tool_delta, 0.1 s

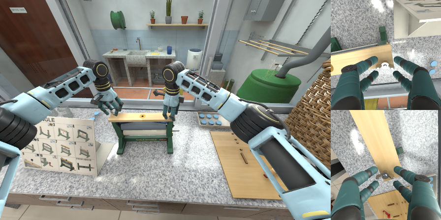R 30 381 411, -1 100 1, 35 -1 94, 33, tips 19 -24 131, 19 25 131, -19 24 131, -19 -24 131. L -273 380 438, 0 100 -1, -98 1 19, 33, tips 19 24 131, 19 -25 131, -19 -24 131, -19 24 131. Base. Camera 633, 0 65 76, 100 0 0

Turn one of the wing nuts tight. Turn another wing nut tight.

R500500500500500422501t500500500i500500500m500501500r500500500 L500500500501500423499t500500500i500500500m500499500r500500500 B500500500
